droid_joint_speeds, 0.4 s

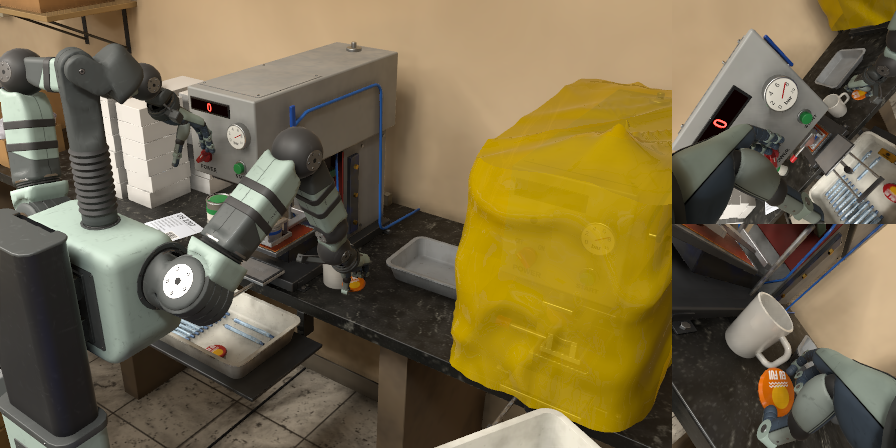R joints 135 8 0 113 -7 23 -17, 557 -198 158, 16 3 -99, 97 16 16, 31, tips 14 11 92, 13 70 92, 5 38 53, -8 36 48. L joints 170 22 79 114 79 -38 2, 338 64 486, 0 0 -100, -100 0 0, 81, tips 13 10 103, 18 -89 104, 3 -89 105, -11 -90 102. Torso joints 659. Camera -601 -1008 1028, 72 53 -45, 60 -80 0

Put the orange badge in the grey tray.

[-0.23, 0.02, 0.00, -0.78, 0.30, -0.36, 0.43, 0.81, 0.000, 0.000, 0.000, 0.000, 0.000, 0.000, 0.000, 0.000, 0.000, 0.000, 0.000, 0.000, 0.00, 0.00, 0.00, 0.00, 0.00, 0.00, 0.00, 0.00, 0.000, 0.000, 0.000, 0.000, 0.000, 0.000, 0.000, 0.000, 0.000, 0.000, 0.000, 0.000, 0.000]
